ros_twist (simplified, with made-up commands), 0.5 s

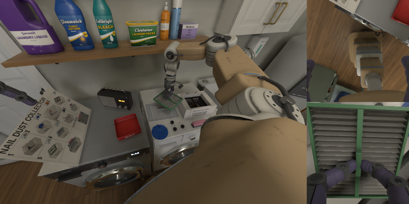R 383 -519 171, -1 0 -100, -4 100 0, 2, tips 0 -9 145, 0 10 146. L 399 95 486, 0 0 -100, 0 -100 0, 126, tips 0 75 146, 0 -74 147. Base. Head -45 44. Camera 74 -61 648, 51 -51 -70, -71 -71 0

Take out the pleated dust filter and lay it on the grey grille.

right_twist: {linear: {x: 0.115, y: 0.159, z: -0.094}, angular: {x: 0.00, y: 0.01, z: -0.79}}
right_gripper: {position: 0.000}
right_thumb: {thumb_x: 0.000, thumb_y: 0.000, thumb_z: 0.000}
right_index: {index_x: 0.000, index_y: 0.000, index_z: 0.000}
left_twist: {linear: {x: 0.000, y: 0.000, z: 0.000}, angular: {x: 0.00, y: 0.00, z: 0.00}}
left_gripper: {position: 0.126}
left_thumb: {thumb_x: 0.000, thumb_y: 0.000, thumb_z: 0.000}
left_index: {index_x: 0.000, index_y: 0.000, index_z: 0.000}
cmd_vel: {linear: {x: 0.000, y: 0.000}, angular: {z: 0.000}}
head: {pan: 0.00, tilt: 0.00}
